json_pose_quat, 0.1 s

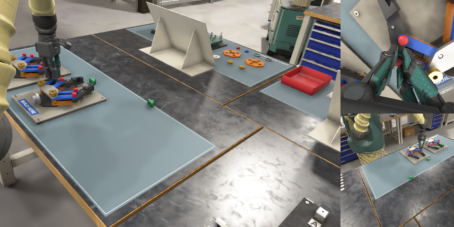R 723 -69 76, 2 0 -100, -100 5 -2, 11. Base. Camera -342 -632 648, 84 5 -54, 12 -99 9
{"arm": {"position": [0.723, -0.069, 0.076], "rotation": [0.005, -0.689, 0.725, -0.007], "gripper": 0.011}, "base": [0.000, 0.000, 0.000]}

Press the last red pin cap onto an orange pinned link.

{"arm": {"position": [0.723, -0.068, 0.072], "gripper": 0.000}}
